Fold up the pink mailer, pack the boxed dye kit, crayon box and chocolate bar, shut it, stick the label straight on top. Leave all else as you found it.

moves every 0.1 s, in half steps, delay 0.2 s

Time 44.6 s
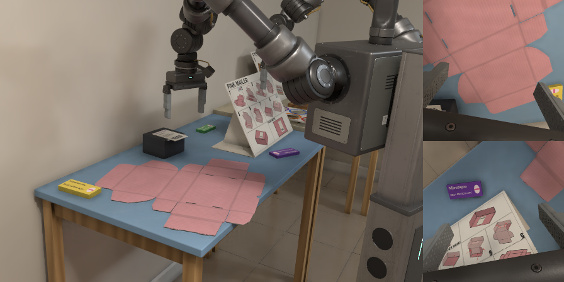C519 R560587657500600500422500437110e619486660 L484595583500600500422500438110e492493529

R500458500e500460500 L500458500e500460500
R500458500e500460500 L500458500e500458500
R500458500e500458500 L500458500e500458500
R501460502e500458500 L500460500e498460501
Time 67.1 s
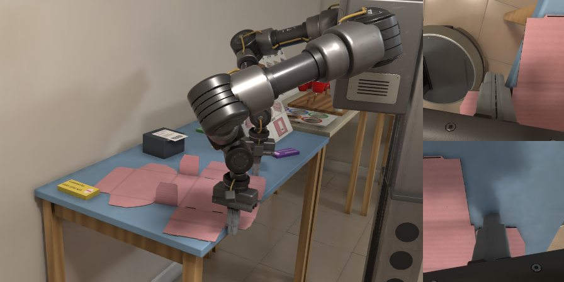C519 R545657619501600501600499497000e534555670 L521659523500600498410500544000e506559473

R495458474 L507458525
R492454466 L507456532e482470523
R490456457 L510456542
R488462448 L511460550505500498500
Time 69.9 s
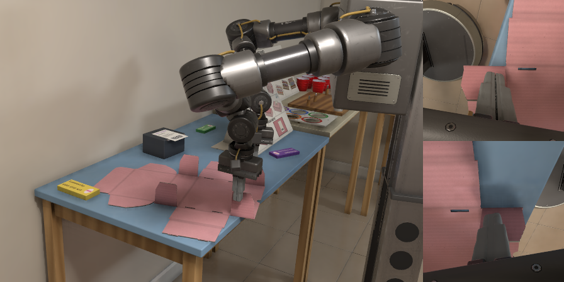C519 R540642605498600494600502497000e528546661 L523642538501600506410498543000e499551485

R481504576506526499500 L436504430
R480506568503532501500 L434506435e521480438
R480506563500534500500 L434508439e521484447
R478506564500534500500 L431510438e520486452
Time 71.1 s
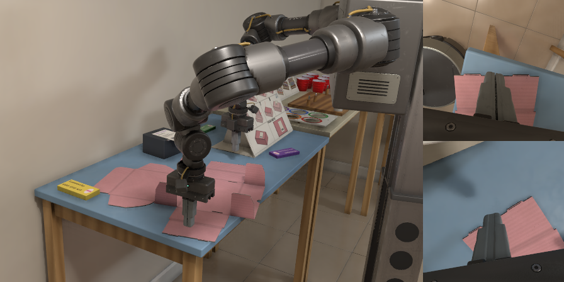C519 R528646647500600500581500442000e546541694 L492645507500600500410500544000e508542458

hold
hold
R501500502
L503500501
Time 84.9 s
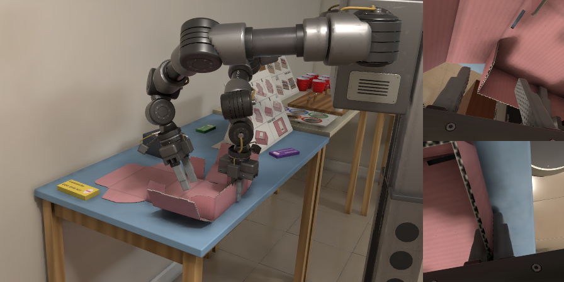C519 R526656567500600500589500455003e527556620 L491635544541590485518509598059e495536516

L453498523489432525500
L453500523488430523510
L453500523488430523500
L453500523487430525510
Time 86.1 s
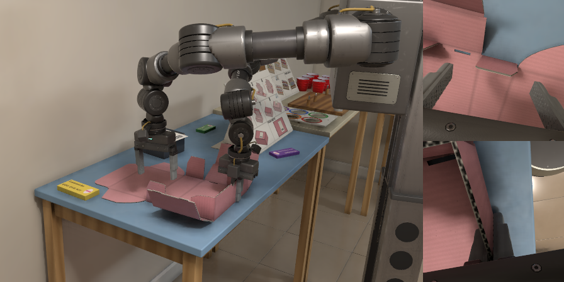C519 R526656567500600500589500455003e527557620 L467634555507600496411508545100e495538515

R500506500 L502524499
R499512498 L503544497
R499518498 L503554497
R499524498 L502552495
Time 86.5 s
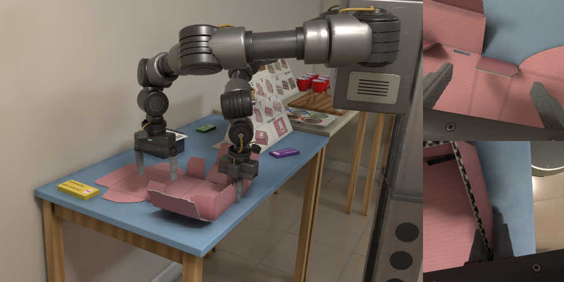C519 R526656567500600500589500455003e527557620 L467636555507600496411508545100e495539515

L509534492
L517512488
R500520500499500498490 L522492486
L526480484499500498500
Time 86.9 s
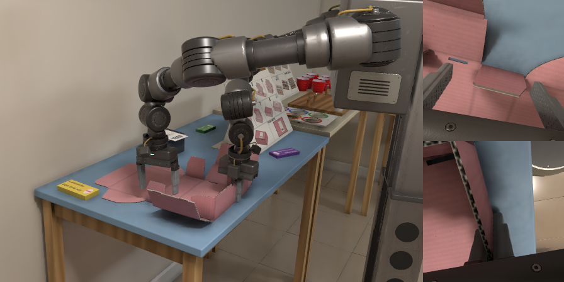C519 R526657567499600500589501455003e528557619 L469646554508600496411509545100e497546516

L528474483495500489500
L528470483492500482500
L530470484488500477500e496474530
L533472481486500473490e497472538
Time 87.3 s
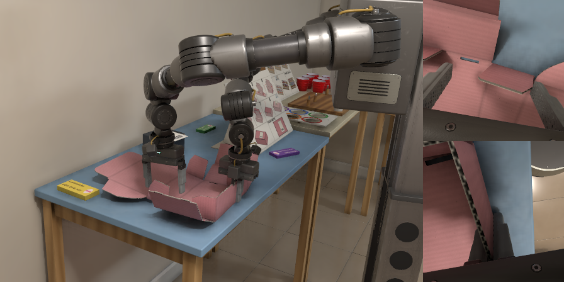C519 R526657567500600500590500456003e528557620 L474642552509600495411510545101e495543510

L535476480487500475500e499472533
L537486479492500482478e497476512
L538500477497500493500
L534512478502500505490
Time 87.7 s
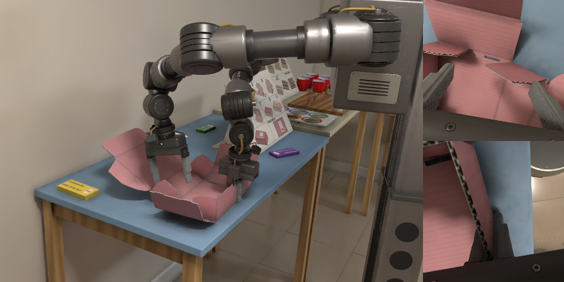C519 R526657567500600500590500456003e528557619 L480635549523597488414526544092e495537515

L531524480507500516500
L526528484512500523500
L525532487515500524500
R496518502 L522534490514500522500
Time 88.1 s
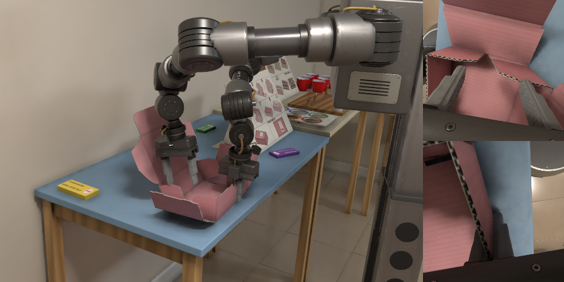C519 R526657567500600500590500456003e528557620 L487635545518598490413520545069e494535505

R496506502 L513532494507500512500
R496496502499504498515 L503528497503500501488
R496494502
hold
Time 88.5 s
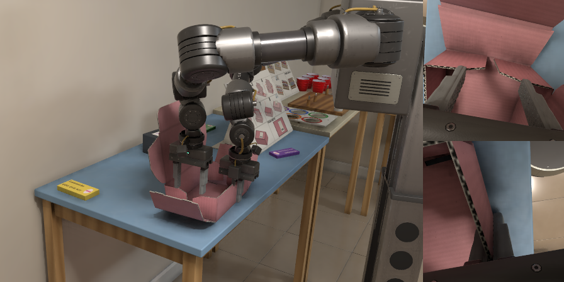C519 R526657567499600500590501456003e528557620 L491639543500600499411500545068e495537493

L498520501
R497492499 L497514499
R497448499
R499402503500500500500
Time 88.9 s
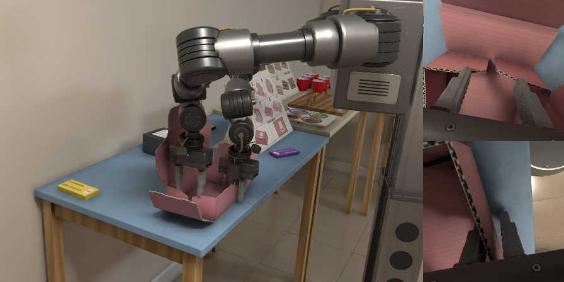C519 R526656567500600500589500455018e527557620 L491640543501600500411501545056e495538493

R507390516498492505500
R522408534496480511500e479412537
R541448558494462520500e486432552
R556482578493446529482e494474566
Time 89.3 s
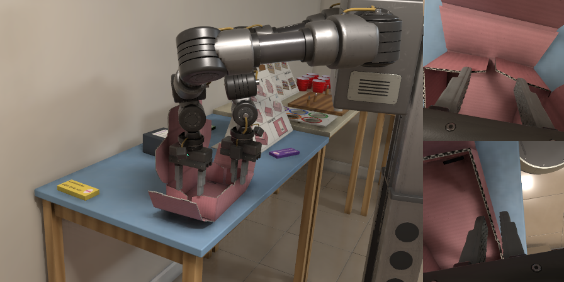C519 R527639568498600499590501457018e524546625 L491640543501600500411501546056e495538493

R567500588491438534500e501510576
R567504588488438533500e511526580
R559504579489446529500e519540592
R548504570492452526500e534562616
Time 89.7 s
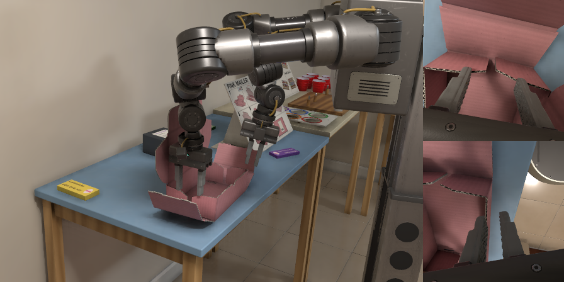C519 R538632583479597489598520490011e522539638 L491640543501600500411501546056e495538493

R539506559493458523500
R526504550493466518500
R513504545494474516500e662616695
R508504542496476515500e706622680
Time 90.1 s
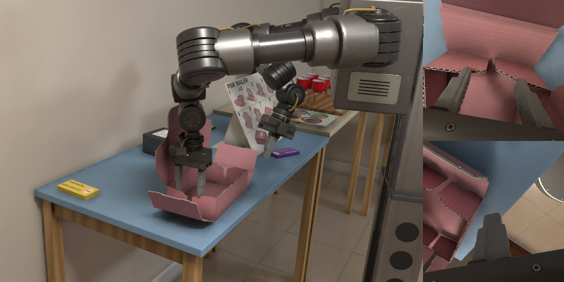C519 R550633598468590472589539523000e530552663 L491640543501600500411501546056e495538493

R506502543496476515500e721598641
R501502543496476515500e712568605
R486506543493470518500e690532578
R468512542492462521500e648500559 L499514498499500498500
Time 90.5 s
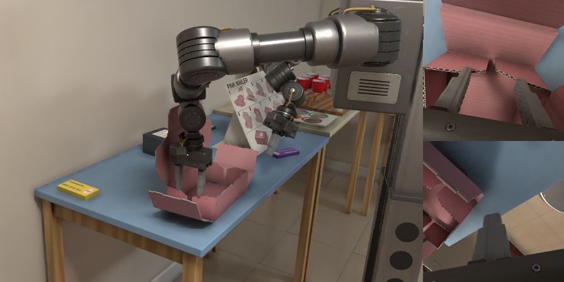C519 R553634608464586463579549538000e568574698 L491640543501600499411501546056e495538493

R454516544490458526500e602480543
R427522537488450532500
R404530531487444534500
R427520519491462524500
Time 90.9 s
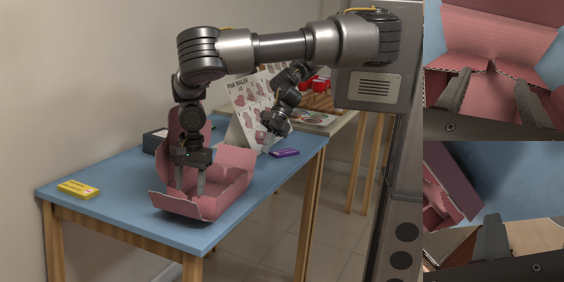C519 R549636617464579450559561554000e598575711 L491640543501600499411501546056e495538493

R466506506
hold
R497500497498500501500
R497502499
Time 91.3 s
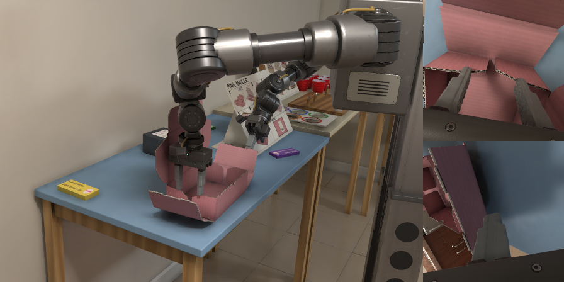C519 R536640622467570436532572562000e597574712 L491640543501600499411501546056e495538493

hold
hold
hold
R497502497
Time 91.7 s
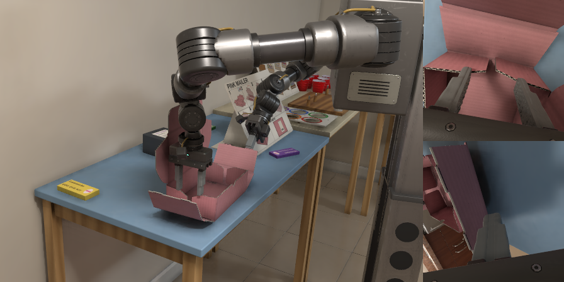C519 R536640622467569436531572562000e598574712 L491640543501600499411501545056e495538493

hold
R495502498
hold
hold
hold
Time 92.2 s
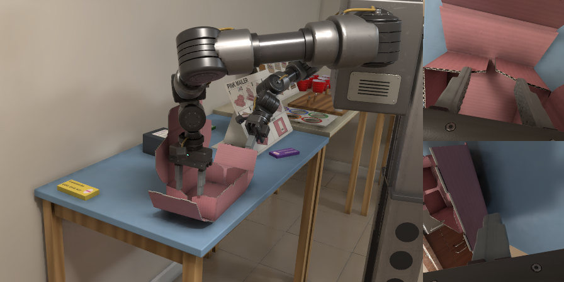C519 R536640621467569436531572562000e597575712 L491640543501600499411501545056e495538493

R483498486501496497500
R467492471501494497500
R463482461504494498500
R473472457507498497515
R476468451509500496500
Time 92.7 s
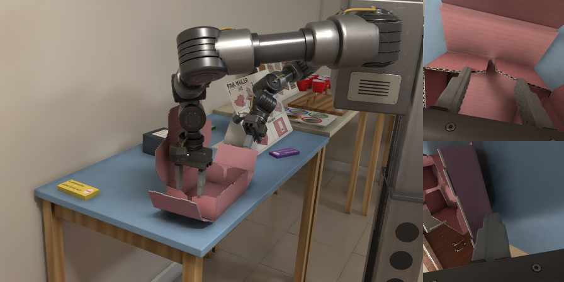C519 R533639618469569435530572562000e593576710 L491640543501600499411501545056e495538493

R476476451509500496535
R475488452512500493500
R475500454516500491521
R476510456515500494500
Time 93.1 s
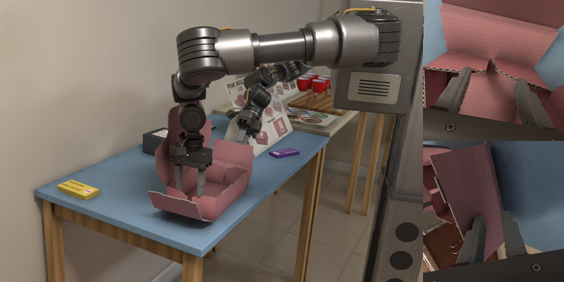C519 R527633609471574439531568567029e580577704 L491640543501600499411501545056e495538493

R478516460511500495505
R480524461511500500500
R480528461513500505500
R477522458517500510500
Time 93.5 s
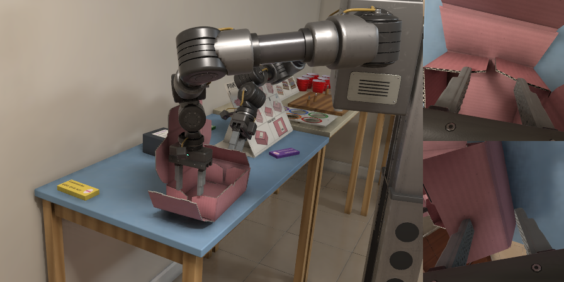C519 R523635599474580446534559573054e566578694 L491640543501600499411501545056e495538493

R473516459522500510500
R473518475528502509500
R479522492532504508496
R481524502536506506500
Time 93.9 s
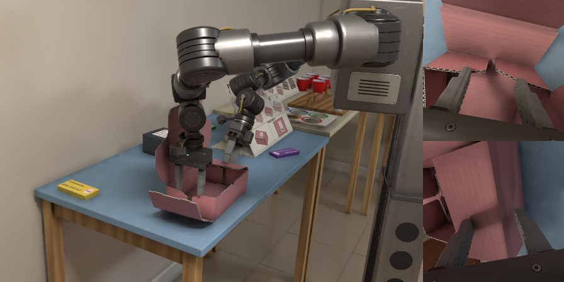C519 R518639591469585456531552579054e556581682 L491640543501600499411501545056e495538493

R482528508539508505492e433468418
R480530509538508503500e427452410
R480532509537510504496e433450403
R481534511535512504500e447460399
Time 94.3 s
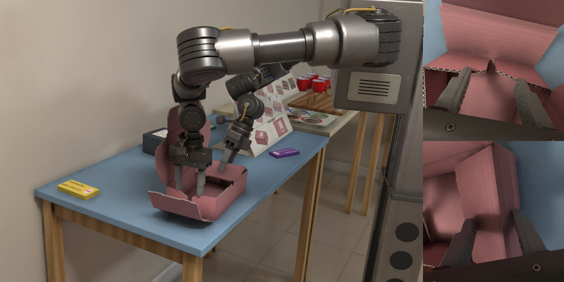C519 R515643591464591480532533589046e544577666 L491640543501600499411501545056e495538493

R481536511533512505492e463472401
R488534512530510498494e477480412
R494532507522510495490e485484430
R500524509513506494493e491486460
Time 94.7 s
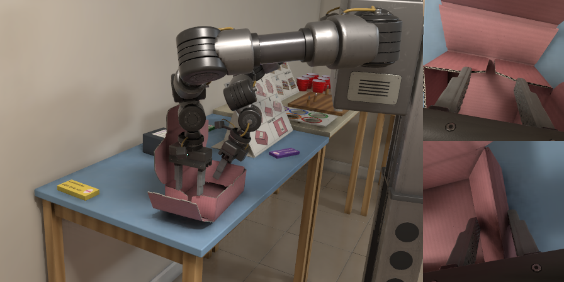C519 R512649593460591506538511592035e533569646 L491640543501600499411501545056e495538493

R503514512504502498485e495490489
R502510510e495492504
R505506515499500498482e496490506
R504506514e496488506
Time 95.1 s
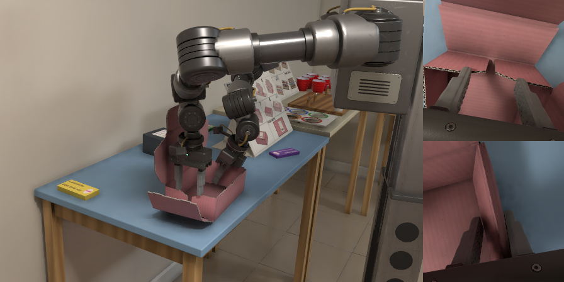C519 R511653594462591517542500591028e530565637 L491640543501600499411501545056e495538493

R503504512502500499495e495488502
R503502512502502499500e496492502
hold
R501502508502502499495
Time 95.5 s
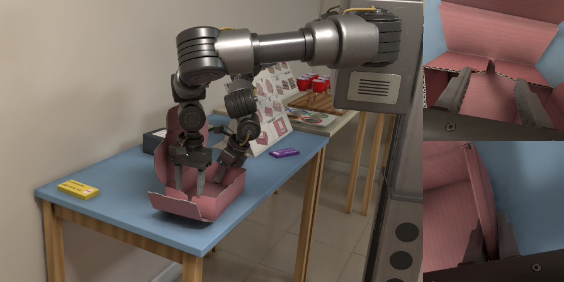C519 R512653596463591516542501591011e529563638 L491640543501600499411501545056e495538493

R501502508502500499495
R500500504502500499495
R500500504500502500500 L501516497
hold
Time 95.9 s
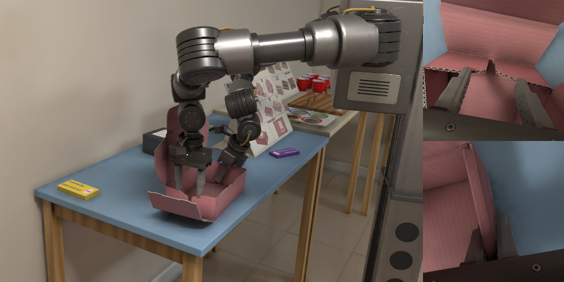C519 R513653596463591517542500591009e529562638 L491640543501600499411501546056e495538493

hold
hold
R499510503500502500508
R497520499e500502491
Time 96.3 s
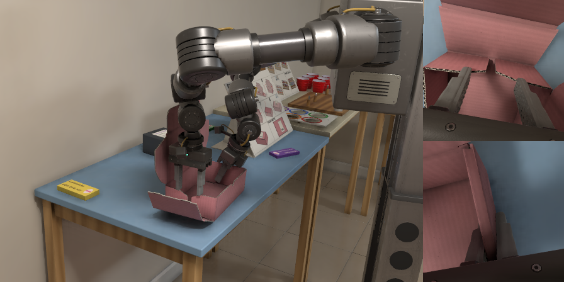C519 R513653597463591517542500591008e529562637 L491640543501600499411501546057e495538493

R497528499e500500489
R497536499e501506488
R496536500500502500500
R496536502501502502508
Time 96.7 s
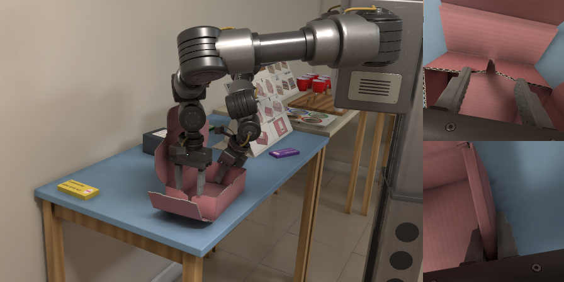C519 R513654597463591517542500591009e528561637 L491640544501600499411501546056e495538493

hold
R495528502 L501514497499500498504
R495518502 L499504494499496498500
R492512501 L501490488501496497497
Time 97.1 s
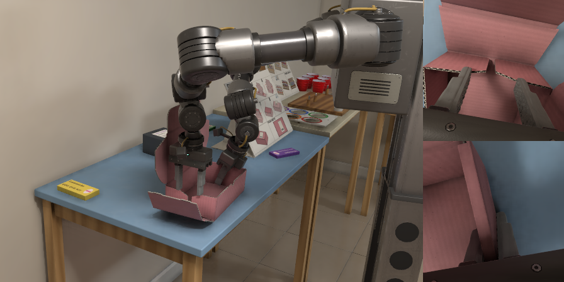C519 R513656596466593516542500591010e528560637 L491640544501600499411501546056e495538493

R492510501 L511464471507506501497
R495510502 L519438454515522504500
L521444434525540507500e534458369
L520466417531554510497
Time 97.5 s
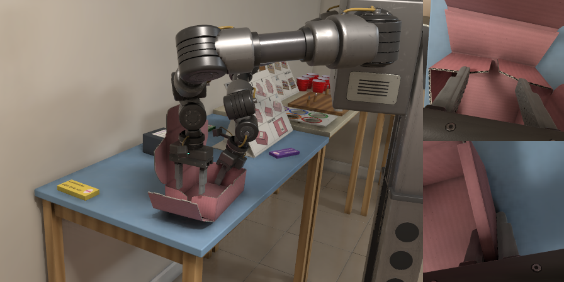C519 R513656596466593516542500591010e528560637 L492637541501600501411500546059e496535488

L511480410536560513500
L498486411536562513500
L478494416536562513497
L459500422536562513500
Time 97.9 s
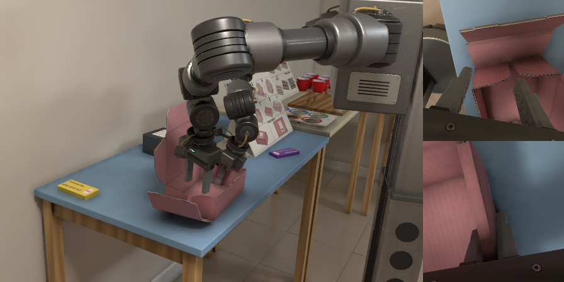C519 R513656596466593516542500591010e528560637 L496627525497597522433482572053e508530456

L447508429536562513497e539504459
L444516442536564513500
L452530471536562513497
L466548502536562513500
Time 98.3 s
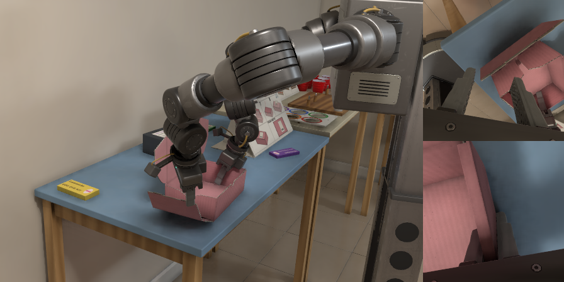C519 R513655596466592516542500591010e528560637 L489627508505588547473456586047e522531438

L477566532537562514497
L484572548534558513500
L492548536521536508497
L498518514506512504500
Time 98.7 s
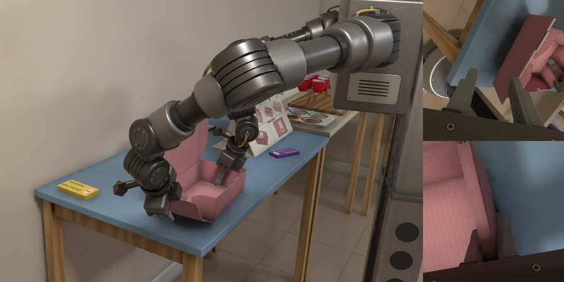C519 R513655596466593516542500591010e528560637 L481636506523574563516433573041e514540448

L500502500501500502497
hold
L498500501500500500497
hold
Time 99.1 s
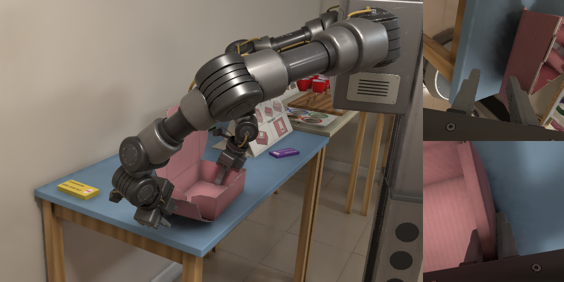C519 R513655596466593516542500591010e528560637 L481642511531569565530428562035e509546457

L498502501497500499497
hold
L500500500500500500497
hold
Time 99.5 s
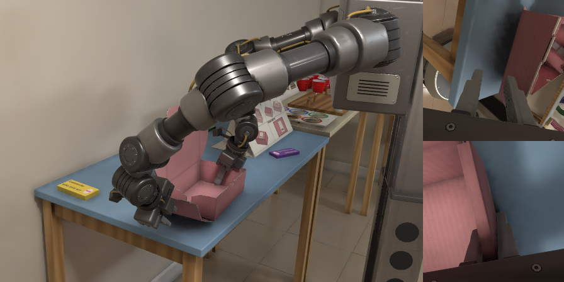C519 R513656596466593516542500591010e528560637 L481642511531570565530428563029e509546458

L498502501500500500497
hold
L497502499500500500497
hold
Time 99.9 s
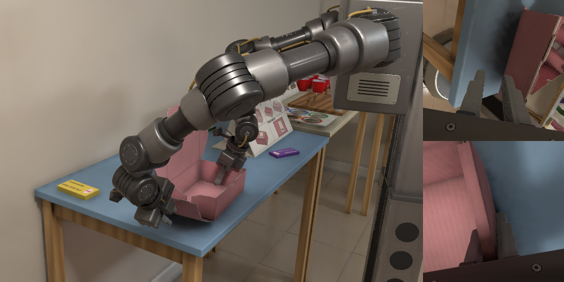C519 R513655596466593516542500591010e528560637 L481642511531570565530428563023e509546457

L500500500500500500497
hold
L498500501500500500497
hold
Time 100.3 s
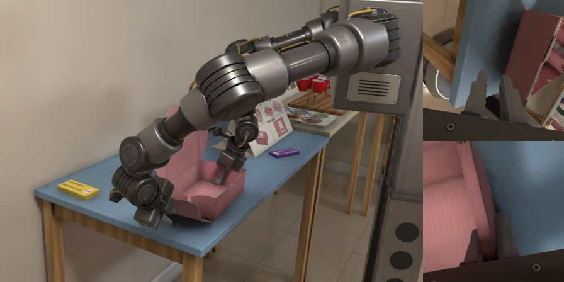C519 R513655596466593516542500591010e528560637 L481642511531570565530428563017e509546457

L498502501500500500497
hold
L498502501500500500497
hold
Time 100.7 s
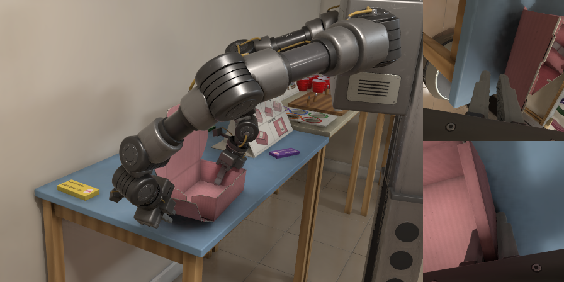C519 R513655596466593516542500591010e528560637 L481642511531570565530428563011e509546457

L503496507500498500495
L513486529
L519476548499498498500
L521468552496498500500
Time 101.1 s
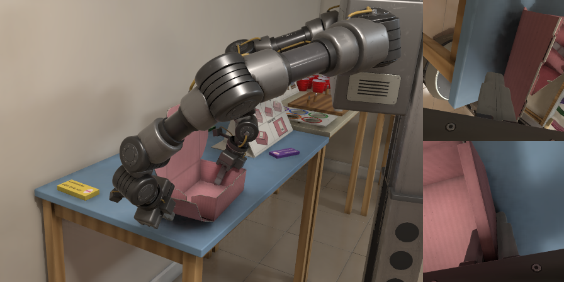C519 R513656596466593516542500591010e528560637 L481642512530570565530428563000e509546457

L519466548493498503515
L521470548491500504500
L522478549491500504535
L521490548487500506500
